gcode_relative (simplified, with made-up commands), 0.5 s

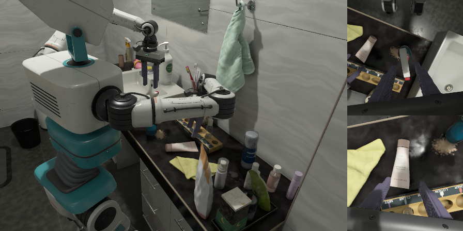R 481 -203 98, -18 12 -98, 62 78 -2, 71. L 430 25 286, 0 1 -100, -19 98 1, 48. Base. Camera -342 -742 778, 67 53 -52, 64 -77 3

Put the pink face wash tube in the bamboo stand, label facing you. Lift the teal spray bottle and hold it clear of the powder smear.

T1 G91 G1 X-34.9 Y6.5 Z-12.2 A8.4 B8.9 C2.8 S71.3
T2 G91 G1 X0.0 Y-1.2 Z-24.6 A0.0 B-0.2 C0.4 S48.0
